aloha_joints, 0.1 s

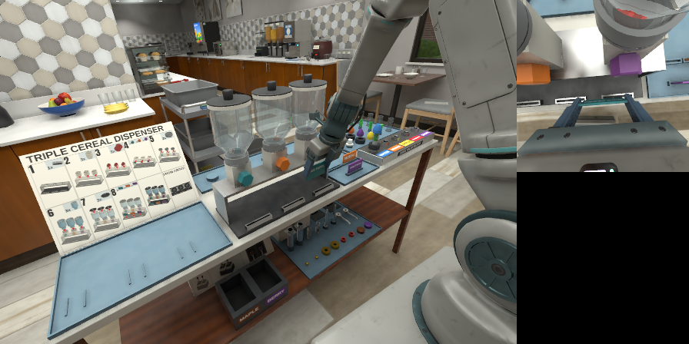R joints 11 26 -6 121 36 17 -54, 545 -111 121, 35 3 -94, 8 -100 0, 79. Torso joints 527. Base. Camera 42 337 502, 78 -37 -50, -47 -88 -7
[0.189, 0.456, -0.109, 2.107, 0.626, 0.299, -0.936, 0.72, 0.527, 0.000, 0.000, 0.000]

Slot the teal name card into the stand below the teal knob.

[0.019, 0.427, -0.148, 2.161, 0.608, 0.253, -0.793, 0.65, 0.527, 0.000, 0.000, 0.000]
